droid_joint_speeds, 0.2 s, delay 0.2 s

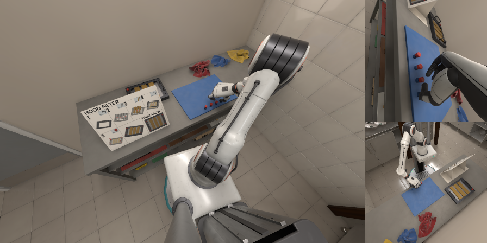R joints 50 34 109 -106 -60 37, 512 -313 899, 29 -17 -94, 51 86 0, 13, tips 24 42 155, 24 91 157, 9 62 105, -14 57 93, -30 56 84. Torso joints 591. Base. Camera 5 134 1640, 47 -15 -87, -31 -95 0

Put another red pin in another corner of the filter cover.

[-0.01, 0.00, 0.01, 0.00, 0.01, -0.01, 0.91, 0.000, 0.000, 0.000, 0.000, 0.000, 0.000, 0.000, 0.000, 0.000, 0.000, 0.000, 0.000, 0.000, 0.000, 0.000, 0.000, 0.000, 0.000, 0.00]
